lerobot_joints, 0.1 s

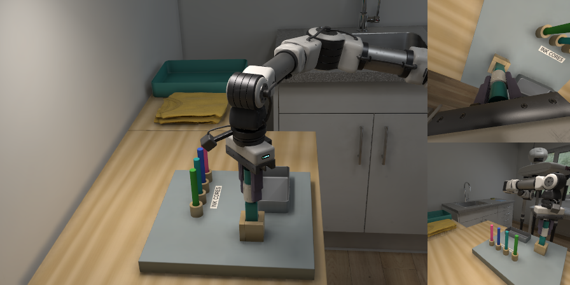R joints -10 102 -90 77 -78 93 32, 631 454 144, 0 0 -100, 82 -57 0, 30. Torso joints 638. Base. Camera 282 1298 727, 40 -79 -45, -90 -42 -6
{"j1.pos": -10.2, "j2.pos": 102.1, "j3.pos": -90.2, "j4.pos": 76.9, "j5.pos": -78.1, "j6.pos": 92.7, "j7.pos": 32.1, "grip.pos": 27, "t1.pos": 638.4, "forward.pos": 0.0, "left.pos": 0.0, "turn_left.pos": 0.0}

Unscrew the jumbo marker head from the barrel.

{"j1.pos": -10.3, "j2.pos": 101.1, "j3.pos": -88.9, "j4.pos": 76.9, "j5.pos": -79.4, "j6.pos": 93.7, "j7.pos": 4.4, "grip.pos": 1, "t1.pos": 638.5, "forward.pos": -0.1, "left.pos": -0.1, "turn_left.pos": 0.0}
